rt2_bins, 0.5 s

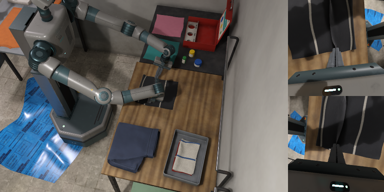R 705 -116 830, -27 21 -94, 96 0 -27, 2. L 712 106 830, -27 -21 -94, -96 0 28, 2. Base. Camera 923 -1089 2436, -14 53 -84, 97 22 -2

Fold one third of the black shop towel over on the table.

0 129 126 128 128 128 128 255 129 126 127 128 128 128 254 128 128 128
